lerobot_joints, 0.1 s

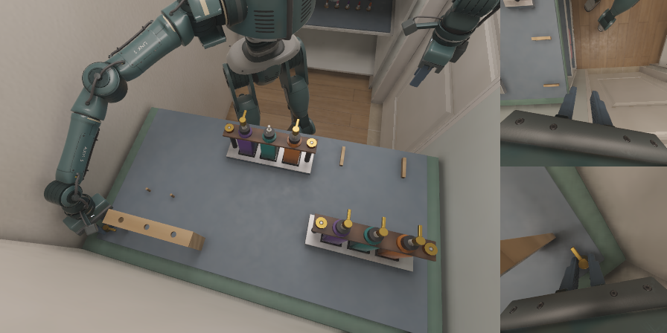R joints 80 73 -107 37 -67 57 -73, 408 -745 29, 21 -13 -97, 51 -83 23, 18. L joints 126 50 -116 105 112 -87 86, 438 240 244, 0 0 -100, -60 80 0, 27. Torso joints 427. Base. Camera 729 -301 783, -40 7 -91, 37 92 -9
{"right_j1.pos": 79.7, "right_j2.pos": 73.3, "right_j3.pos": -107.4, "right_j4.pos": 36.6, "right_j5.pos": -66.8, "right_j6.pos": 57.3, "right_j7.pos": -73.1, "right_grip.pos": 16, "left_j1.pos": 126.0, "left_j2.pos": 49.7, "left_j3.pos": -116.2, "left_j4.pos": 104.7, "left_j5.pos": 112.4, "left_j6.pos": -87.0, "left_j7.pos": 86.3, "left_grip.pos": 24, "t1.pos": 427.0, "forward.pos": 0.0, "left.pos": 0.0, "turn_left.pos": 0.0}

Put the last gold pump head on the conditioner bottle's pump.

{"right_j1.pos": 79.6, "right_j2.pos": 73.3, "right_j3.pos": -107.4, "right_j4.pos": 36.5, "right_j5.pos": -66.8, "right_j6.pos": 57.2, "right_j7.pos": -73.2, "right_grip.pos": 9, "left_j1.pos": 126.0, "left_j2.pos": 49.7, "left_j3.pos": -116.2, "left_j4.pos": 104.7, "left_j5.pos": 112.4, "left_j6.pos": -87.0, "left_j7.pos": 86.3, "left_grip.pos": 24, "t1.pos": 427.0, "forward.pos": 0.0, "left.pos": 0.0, "turn_left.pos": 0.0}
